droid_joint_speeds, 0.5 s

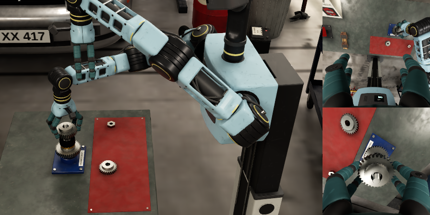R joints 60 27 -55 64 57 -94 2, 584 -227 156, 0 0 -100, 91 42 0, 67, tips 19 -41 131, 19 42 131, -19 41 131, -19 -40 131. L joints 134 -11 -119 33 -36 108 -48, 494 -19 557, 0 0 -100, 0 -100 0, 112, tips 19 66 131, 19 -66 131, -19 -66 131, -19 66 131. Torso joints 852. Base. Camera 483 1188 1278, -14 -79 -59, -99 16 3

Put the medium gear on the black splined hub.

[-0.02, -0.02, -0.01, -0.04, -0.01, 0.04, -0.02, 0.53, 0.000, 0.000, 0.000, 0.000, 0.000, 0.000, 0.000, 0.000, 0.000, 0.000, 0.000, 0.000, 0.00, 0.00, 0.00, -0.01, 0.00, 0.00, 0.00, 0.00, 0.000, 0.000, 0.000, 0.000, 0.000, 0.000, 0.000, 0.000, 0.000, 0.000, 0.000, 0.000, 0.000, 0.000, 0.000, 0.000]
